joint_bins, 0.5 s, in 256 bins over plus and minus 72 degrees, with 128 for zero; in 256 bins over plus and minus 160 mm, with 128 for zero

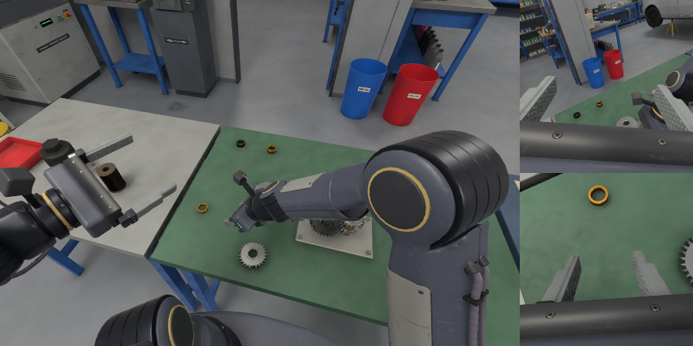R joints -48 50 -9 106 69 11 84, 400 186 88, 22 57 -79, 94 -35 0, 58. L joints 29 -43 -23 136 63 68 54, 278 279 393, 89 -45 -7, -45 -84 -30, 110. Torso joints 539. Base. Camera 47 22 700, 64 17 -75, 26 -97 0

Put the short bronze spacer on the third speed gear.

107 155 108 92 119 143 163 134 128 128 128 128 128 128 128 255 128 128 128 128
